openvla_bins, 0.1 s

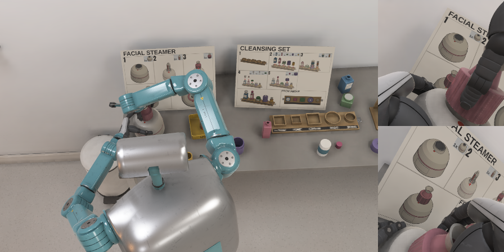R -190 -64 1804, 5 55 83, 41 -77 48, 66, tips 14 6 124, 21 87 125, 4 88 125. L -197 -20 1856, 86 -19 48, 45 74 -51, 96, tips 16 20 119, 22 -113 120, 5 -115 121. Base. Camera 1604, -5 -55 -83

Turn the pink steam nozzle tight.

128 128 128 126 104 92 179 128 128 128 128 128 128 128 128 128 128 128 128 128 128 128 255 128 128 128 128 128 128 128 128 128 128 128 128
